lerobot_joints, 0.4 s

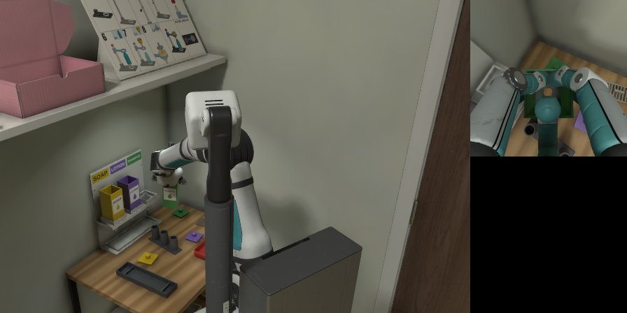R joints -3 14 108 113 -30 58, 710 -85 1027, 65 -43 -63, -73 -12 -67, 29, tips 0 -12 147, 12 -3 147, 21 28 147, 12 -17 93, -33 -11 147. Torso joints 568. Camera -601 530 1802, 74 -51 -43, -56 -83 2
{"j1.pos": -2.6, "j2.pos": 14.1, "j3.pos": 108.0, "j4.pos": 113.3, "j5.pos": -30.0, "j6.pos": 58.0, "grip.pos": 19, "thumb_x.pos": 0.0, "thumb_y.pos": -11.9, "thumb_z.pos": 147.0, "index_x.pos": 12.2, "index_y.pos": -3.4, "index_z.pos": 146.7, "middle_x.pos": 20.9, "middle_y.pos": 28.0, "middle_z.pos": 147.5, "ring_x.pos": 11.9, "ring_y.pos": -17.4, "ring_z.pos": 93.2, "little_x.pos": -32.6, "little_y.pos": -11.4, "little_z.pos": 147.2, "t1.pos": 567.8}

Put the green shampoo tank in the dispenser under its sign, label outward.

{"j1.pos": 2.3, "j2.pos": 10.3, "j3.pos": 113.5, "j4.pos": 94.7, "j5.pos": -11.6, "j6.pos": 65.0, "grip.pos": 9, "thumb_x.pos": 0.0, "thumb_y.pos": -12.4, "thumb_z.pos": 146.9, "index_x.pos": 11.6, "index_y.pos": -3.5, "index_z.pos": 146.5, "middle_x.pos": 8.9, "middle_y.pos": 17.6, "middle_z.pos": 141.8, "ring_x.pos": 12.3, "ring_y.pos": -17.3, "ring_z.pos": 93.5, "little_x.pos": -18.1, "little_y.pos": -3.2, "little_z.pos": 141.1, "t1.pos": 567.8}
